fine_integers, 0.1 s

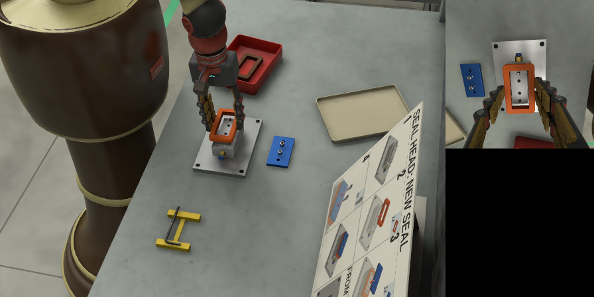R 415 -84 936, 5 4 -100, -98 -17 -6, 53. Camera 929 -1018 1945, -34 61 -72, 91 42 -8
41506,-8376,93586,-23547,19820,-235,5283

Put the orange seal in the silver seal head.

41318,-8586,93165,-23140,19475,-433,4400
